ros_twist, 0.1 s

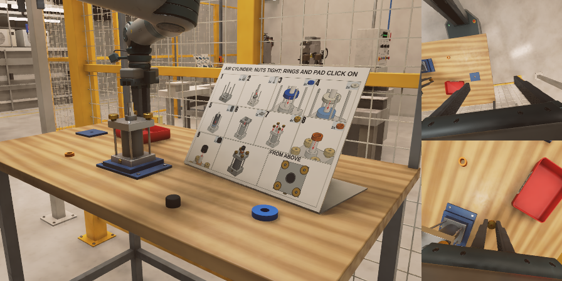R 604 -133 928, -2 0 -100, 98 22 -2, 23. L 564 384 1297, 0 0 -100, 0 100 0, 128. Base. Camera -100 -953 1140, 76 60 -24, 62 -79 -1

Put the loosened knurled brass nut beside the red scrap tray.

right_twist: {linear: {x: 0.014, y: 0.009, z: -0.131}, angular: {x: -0.01, y: -0.02, z: -1.05}}
right_gripper: {position: 0.000}
left_twist: {linear: {x: 0.000, y: 0.000, z: 0.000}, angular: {x: 0.00, y: 0.00, z: 0.00}}
left_gripper: {position: 0.128}
cmd_vel: {linear: {x: 0.000, y: 0.000}, angular: {z: 0.00}}
